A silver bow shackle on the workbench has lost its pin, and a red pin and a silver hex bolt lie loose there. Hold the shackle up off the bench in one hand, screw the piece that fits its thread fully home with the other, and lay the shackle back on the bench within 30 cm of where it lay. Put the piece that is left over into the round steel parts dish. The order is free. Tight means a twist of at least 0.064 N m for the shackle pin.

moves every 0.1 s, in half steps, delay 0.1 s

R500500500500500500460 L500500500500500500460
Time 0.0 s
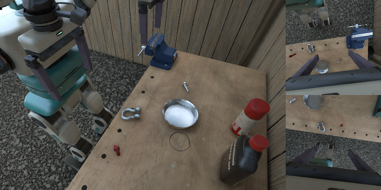C549 R450591340500600500457500410128e392536293 L509594410500600500543500590128e483539480

R504506495500500500460 L497506495500504500460
R511518490500500500460 L492514489500508500460
R522538477500500500460 L483528473500518500500
R533560464500500500460 L473542458500528500460
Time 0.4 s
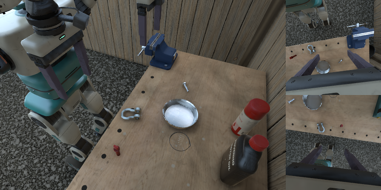C549 R452595338500600500457500410078e393539292 L507597407500600500549500587098e484539478

R542574455500500500460e517532482 L468554449500536500460
R545578453500500500473e518532483 L467558445500538500460
R546578455e521534484 L464558444500538500460
R545580453e522536486 L464558444500538500472
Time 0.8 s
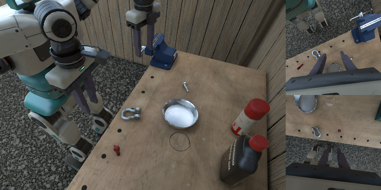C549 R462612328499600500457500410030e398546288 L500609395500600500571500570042e488542470

R545580453e523536488 L464560444498538501500
R545580453e527536490 L464560444498538501500
R543582457 L464558444500540500500
R538584460499502498500 L464558444500540500500
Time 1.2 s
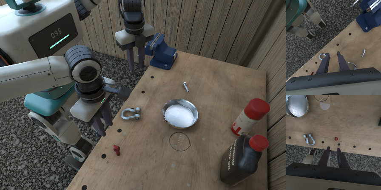C549 R470628319499600500457500410030e403552287 L493621385500600500587500550032e491545461

R528572472 L464558444498538501500e507522440
R515552485 L464558444498538501500e503522437
R506530494 L464558444500538500500
L464558444500538500500
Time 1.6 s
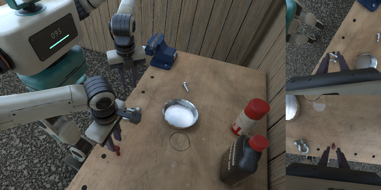C549 R475642314499600500456500410030e407560285 L485634372500600501598500522032e493550447

L467562447497536499500
L470566452497534499500
L476562463498526501500
L486552478498514501500e498526470
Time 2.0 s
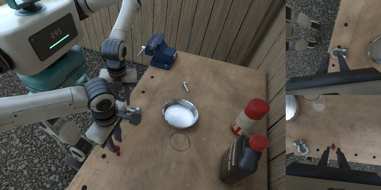C549 R475643314500600500456500410030e407560285 L477649361500600500600500493032e493561431

L495534491
L499514498499502498500
L500502500
L500498500500500500500
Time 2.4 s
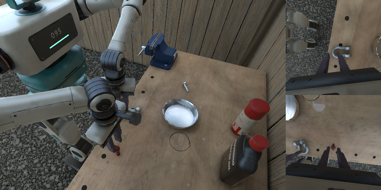C549 R475642314500600500456500410030e407560285 L476654359500600500600500490032e493562428

hold
R500504500 L500504500
R500512500500498500500 L500510500
R498522501 L502522499
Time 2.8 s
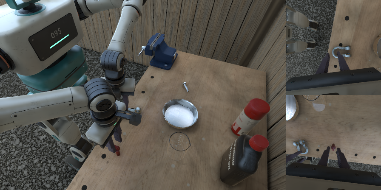C549 R475644314500600500457500410030e408561285 L476655359500600500600500491032e493563428

R498530501500498500500 L502534499
R500526500500498500500 L499534498
R500518500 L500526500
R500508500 L500518500
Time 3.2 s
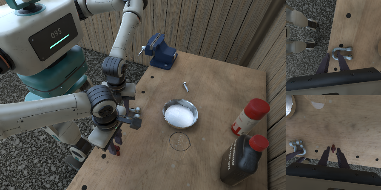C549 R475649314500600500458500409030e409563285 L477662359500600500600500491032e493566427

hold
hold
R500500500500500500470 L500498500500500500468
L500500500
hold
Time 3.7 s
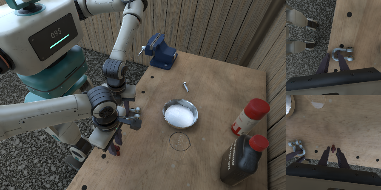C549 R475649314500600500458500409030e409563285 L477662359500600500600500491032e493567427

hold
hold
hold
hold
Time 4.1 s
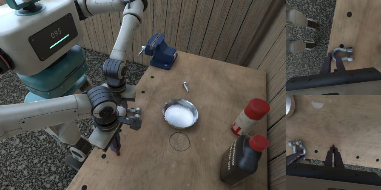C549 R475649314500600500458500409007e409563285 L477663359500600500600500491016e493567427

hold
R500488500 L500488500
R501472502 L500472500
R501446502503500496500e485476501 L502446499498494501500
R502430504508500494500e473476496 L506426499498486501500
R503426510516500487500e459486488 L510414497496476500500
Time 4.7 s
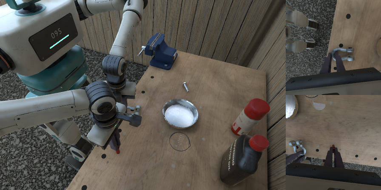C549 R475643314501600501458501409007e407560285 L477657359499600500600500493016e493564428

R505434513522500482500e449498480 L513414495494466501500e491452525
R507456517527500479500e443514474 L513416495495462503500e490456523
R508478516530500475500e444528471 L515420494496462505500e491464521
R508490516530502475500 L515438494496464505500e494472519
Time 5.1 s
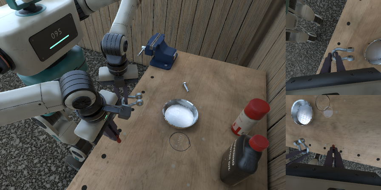C549 R477630317514598516459520411007e397560281 L479638358499600496599502516016e492555434

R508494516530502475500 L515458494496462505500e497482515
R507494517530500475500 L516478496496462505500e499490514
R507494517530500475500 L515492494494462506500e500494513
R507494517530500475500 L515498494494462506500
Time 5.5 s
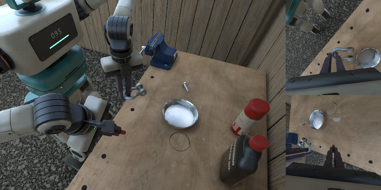C549 R478628321534585540467550420000e382570275 L483628357496599491588508546016e491550438

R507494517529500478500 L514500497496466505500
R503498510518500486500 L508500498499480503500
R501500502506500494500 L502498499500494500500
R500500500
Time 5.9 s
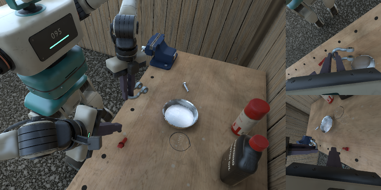C549 R480627323544573552474566429000e376576273 L485628356495599487577512563016e491550439

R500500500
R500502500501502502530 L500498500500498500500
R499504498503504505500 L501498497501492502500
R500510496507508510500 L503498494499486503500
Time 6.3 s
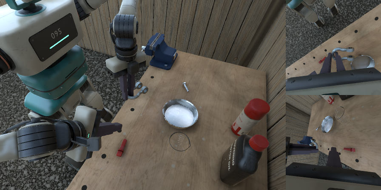C549 R480627323545572553474567430000e376576273 L485628356495599487577512563016e491550439

R500516491514514518500 L506500490497476504500
R499522489518518525500 L510500488497468506500
R499522489517520527500 L510498485496464509500
R499522489517520527500 L510498485496462509500
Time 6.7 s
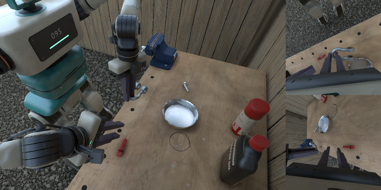C549 R480630322541573555459569440030e378577273 L487628354494599484564516575016e491550439

R501522488517522527500 L510498485496462509500
R501522488517522527500 L510498485496464509500
R499524489515520528500 L510498485498464508500e496494497
R499524489515520528500 L510498485497464511500e495494496
